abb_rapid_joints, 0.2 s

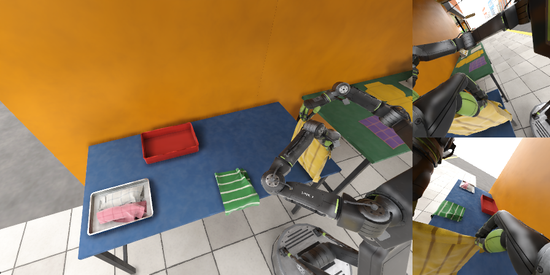R joints 88 28 -69 73 109 -66 -22, 562 -23 1151, -8 27 -96, 39 89 22, 0, tips 15 39 125, 20 51 126, 5 53 126, -13 47 121, -27 49 110. L joints 75 36 -58 113 108 -70 -12, 357 4 1136, -16 -21 -96, -3 98 -21, 0, tips 15 -41 123, 23 -52 126, 5 -50 124, -13 -47 122, -27 -49 110. Torso joints 473. Base. Camera 45 803 1909, 61 -26 -74, -41 -91 -2
T_ROB_R: MoveAbsJ [87.5,27.9,-68.8,73.0,109.5,-65.8,-22.0], vmax, fine, tool0;
T_ROB_R: g_MoveTo 0.0;
T_ROB_R: Set_thumb [14.5,38.5,125.1];
T_ROB_R: Set_index [20.0,51.0,125.8];
T_ROB_R: Set_middle [4.5,52.6,125.5];
T_ROB_R: Set_ring [-12.8,47.1,121.4];
T_ROB_R: Set_little [-27.2,48.7,109.7];
T_ROB_L: MoveAbsJ [75.4,36.3,-57.9,113.2,108.1,-69.9,-12.1], vmax, fine, tool0;
T_ROB_L: g_MoveTo 0.0;
T_ROB_L: Set_thumb [15.2,-40.5,123.4];
T_ROB_L: Set_index [22.5,-52.0,126.2];
T_ROB_L: Set_middle [4.9,-50.5,124.5];
T_ROB_L: Set_ring [-12.6,-46.9,122.1];
T_ROB_L: Set_little [-27.1,-48.9,109.6];
Set_torso [472.8];
Set_base [0.0,0.0,0.0];

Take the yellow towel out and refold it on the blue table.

T_ROB_R: MoveAbsJ [86.9,26.9,-69.5,73.1,108.4,-64.9,-21.5], vmax, fine, tool0;
T_ROB_R: g_MoveTo 0.4;
T_ROB_R: Set_thumb [18.6,72.7,108.4];
T_ROB_R: Set_index [19.4,32.7,117.8];
T_ROB_R: Set_middle [4.9,43.4,120.7];
T_ROB_R: Set_ring [-12.8,47.7,121.4];
T_ROB_R: Set_little [-27.1,48.7,109.7];
T_ROB_L: MoveAbsJ [73.7,38.1,-57.7,114.0,108.1,-69.7,-13.7], vmax, fine, tool0;
T_ROB_L: Set_thumb [18.9,-68.0,110.1];
T_ROB_L: Set_index [18.7,-31.7,116.9];
T_ROB_L: Set_middle [5.0,-44.4,121.6];
T_ROB_L: Set_ring [-12.6,-46.7,122.0];
T_ROB_L: Set_little [-27.9,-49.6,109.5];
Set_base [-0.1,0.0,0.0];
